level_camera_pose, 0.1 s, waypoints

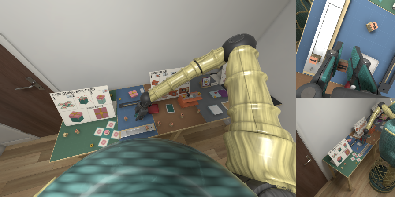R -78 703 374, -31 95 -5, -33 -5 94, 21. Base. Camera 820, 0 78 62, 100 0 0
R481676343469595495467495594021 B500500500

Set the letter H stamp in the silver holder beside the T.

R487683328464591479474512596016
